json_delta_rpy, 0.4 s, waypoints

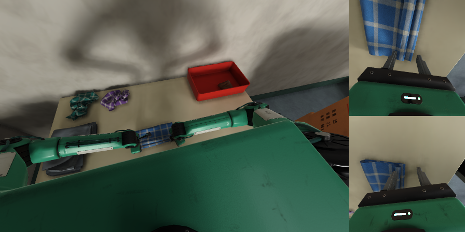R 366 -89 32, 12 4 -99, -95 -27 -12, 55. L 382 154 31, 11 0 -99, -99 0 -11, 55. Base. Head -14 60. Camera 119 -16 800, 48 -12 -87, -25 -97 0

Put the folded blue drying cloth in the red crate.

{"right": {"position": {"x": 14.2, "y": 2.4, "z": 1.8}, "rotation": {"roll": -1.2, "pitch": 4.2, "yaw": 0.0}}, "left": {"position": {"x": 10.0, "y": -0.2, "z": 1.1}, "rotation": {"roll": 0.3, "pitch": 4.6, "yaw": 0.0}}}
